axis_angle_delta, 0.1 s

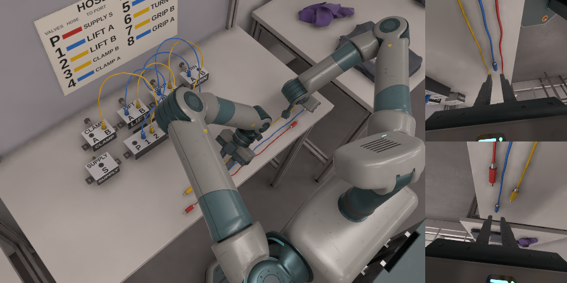R 423 -487 898, 0 -67 -74, 100 0 0, 24. L 421 37 898, 0 67 -75, -100 0 0, 24. Base. Camera 91 460 2038, 33 -39 -86, -66 -74 9

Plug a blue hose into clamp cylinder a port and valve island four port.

right position: 0.0 0.0 -0.3
left position: -0.1 0.0 -0.3; rotation: 0.03 0.85 -0.52 0.1
base: 0.0 0.0 0.0
